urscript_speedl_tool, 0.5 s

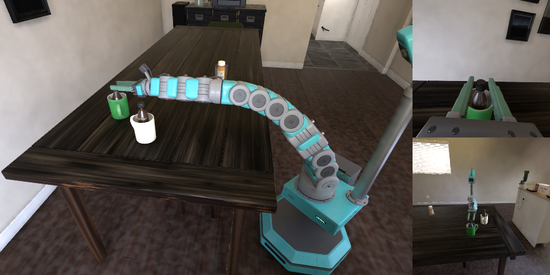R -370 417 945, -96 8 28, 28 0 96, 34. Camera 1324, 1 58 81, 100 -1 0

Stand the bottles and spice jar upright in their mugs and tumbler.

speedl(in_tool([0.100, 0.000, -0.130, 0.01, -0.02, 0.01]), a=5)
rq_move(20)
